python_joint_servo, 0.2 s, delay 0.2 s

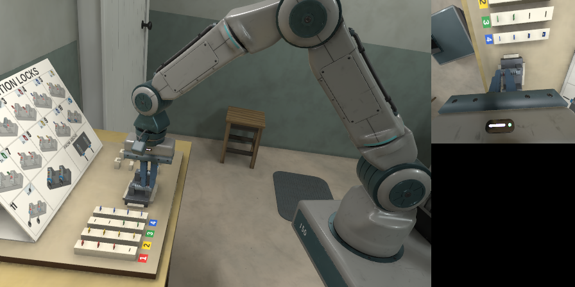R joints 12 37 -15 100 12 45 -110, 545 -203 908, 0 0 -100, 98 -22 0, 9. Torso joints 519. Base. Camera 572 464 1390, -23 -85 -47, -97 19 14
arm.servo_j([0.203, 0.641, -0.261, 1.742, 0.216, 0.783, -1.919])
arm.gripper.move(0.009)
torso.move(0.519)
base.move(0.000, 0.000, 0.000)

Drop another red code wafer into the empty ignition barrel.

arm.servo_j([0.197, 0.631, -0.263, 1.740, 0.211, 0.795, -1.912])
